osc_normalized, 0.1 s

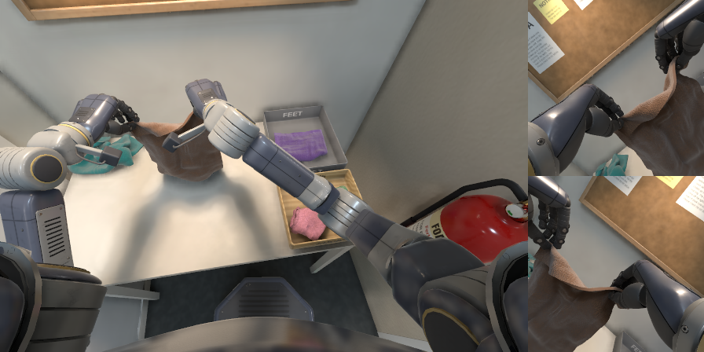R 536 165 1132, 50 27 -82, 73 38 57, 0, tips 16 43 125, 21 57 126, 4 52 127, -13 47 121, -27 49 110. L 494 325 1133, 57 -6 -82, -81 8 -58, 1, tips 14 -36 125, 22 -53 126, 4 -52 127, -13 -47 122, -27 -48 109. Base. Head 0 58. Camera 102 2 1508, 53 0 -85, 0 -100 0

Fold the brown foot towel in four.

[0.000, 0.000, 0.000, 0.000, 0.000, 0.000, 1.00, 0.000, 0.000, 0.000, 0.000, 0.000, 0.000, 0.000, 0.000, 0.000, 0.000, 0.000, 0.000, 0.000, 0.000, 0.000, 0.000, 0.000, 0.000, 0.000, 0.000, 0.000, 1.00, 0.000, 0.000, 0.000, 0.000, 0.000, 0.000, 0.000, 0.000, 0.000, 0.000, 0.000, 0.000, 0.000, 0.000, 0.000, 0.000, 0.000, 0.000, 0.000, 0.000]
